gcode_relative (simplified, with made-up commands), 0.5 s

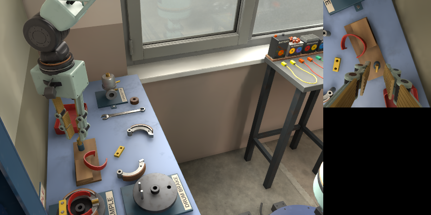R 873 -378 92, 0 0 -100, 86 -51 0, 34. Camera 805 324 694, -23 -75 -62, -95 30 -1

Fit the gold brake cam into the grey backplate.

G91 G1 X0.6 Y0.7 Z-27.2 A0.0 B0.0 C0.0 S34.3
